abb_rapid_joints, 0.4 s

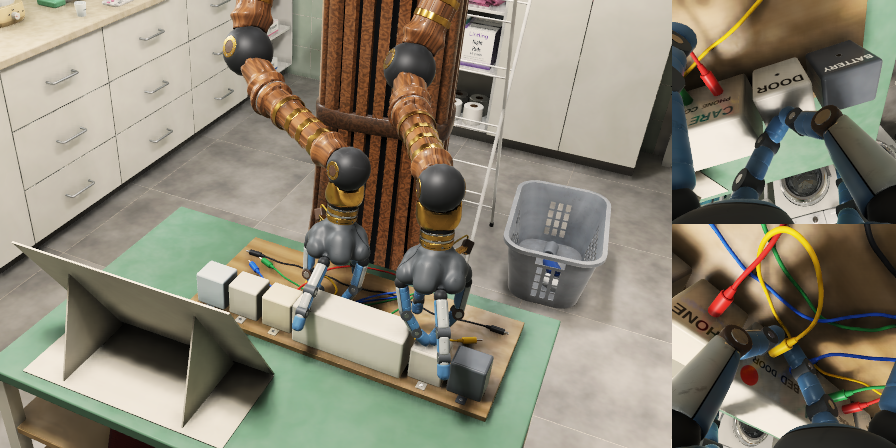R joints 8 26 -65 71 13 -77 -28, 615 62 907, 20 -3 -98, 15 99 0, 7, tips 0 -13 180, 140 0 160, -2 14 181, -140 0 161. L joints -45 27 70 79 -25 -76 -91, 706 277 955, 20 8 -98, -36 93 1, 0, tips 0 6 178, 116 0 177, -1 -6 178, -116 0 177. Torso joints 695. Camera 1743 361 1854, -81 -21 -55, -28 96 5
T_ROB_R: MoveAbsJ [8.3,25.5,-65.1,70.6,12.8,-77.1,-27.9], vmax, fine, tool0;
T_ROB_R: g_MoveTo 7.0;
T_ROB_R: Set_thumb [0.0,-12.9,180.3];
T_ROB_R: Set_index [140.1,0.0,160.5];
T_ROB_R: Set_middle [-1.7,13.7,180.8];
T_ROB_R: Set_ring [-140.1,0.0,160.5];
T_ROB_L: MoveAbsJ [-45.2,26.8,70.1,78.7,-25.1,-75.9,-91.2], vmax, fine, tool0;
T_ROB_L: g_MoveTo 0.0;
T_ROB_L: Set_thumb [0.0,6.0,177.8];
T_ROB_L: Set_index [115.5,-0.1,176.8];
T_ROB_L: Set_middle [-0.8,-6.2,177.9];
T_ROB_L: Set_ring [-116.2,0.4,177.0];
Set_torso [694.7];

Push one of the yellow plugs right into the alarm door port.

T_ROB_R: MoveAbsJ [8.8,24.6,-65.5,71.9,11.9,-77.8,-27.6], vmax, fine, tool0;
T_ROB_R: g_MoveTo 0.0;
T_ROB_R: Set_thumb [0.0,-7.1,177.2];
T_ROB_R: Set_index [139.8,0.0,160.8];
T_ROB_R: Set_middle [-5.6,3.9,175.8];
T_ROB_R: Set_ring [-140.7,0.0,160.0];
T_ROB_L: MoveAbsJ [-44.7,26.8,70.1,77.3,-25.0,-74.8,-91.2], vmax, fine, tool0;
T_ROB_L: Set_thumb [0.0,-21.7,156.7];
T_ROB_L: Set_index [116.5,-0.1,176.8];
T_ROB_L: Set_middle [-0.5,33.2,143.6];
T_ROB_L: Set_ring [-115.8,0.4,177.2];
